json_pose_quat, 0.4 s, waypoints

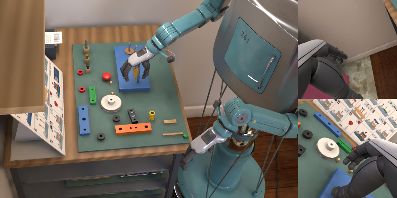R 349 -322 879, 6 3 -100, 93 -37 5, 52, tips 15 14 124, 23 82 126, 6 80 125. L 390 124 921, 0 0 -100, -100 0 0, 96, tips 15 12 123, 21 -106 124, 4 -106 125. Base. Camera 1028 626 2105, -41 -51 -76, -83 55 8
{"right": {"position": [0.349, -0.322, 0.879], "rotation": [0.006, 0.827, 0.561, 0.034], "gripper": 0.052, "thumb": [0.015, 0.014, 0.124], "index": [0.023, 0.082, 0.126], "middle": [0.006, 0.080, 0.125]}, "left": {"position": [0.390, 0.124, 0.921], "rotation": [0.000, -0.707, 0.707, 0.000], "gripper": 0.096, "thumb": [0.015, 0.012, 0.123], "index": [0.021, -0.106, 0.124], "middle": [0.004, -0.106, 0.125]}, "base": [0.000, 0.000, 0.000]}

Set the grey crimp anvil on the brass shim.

{"right": {"position": [0.423, -0.214, 0.840], "rotation": [0.014, 0.793, 0.610, 0.012], "gripper": 0.046, "thumb": [0.015, 0.017, 0.124], "index": [0.024, 0.077, 0.125], "middle": [0.006, 0.077, 0.125]}}
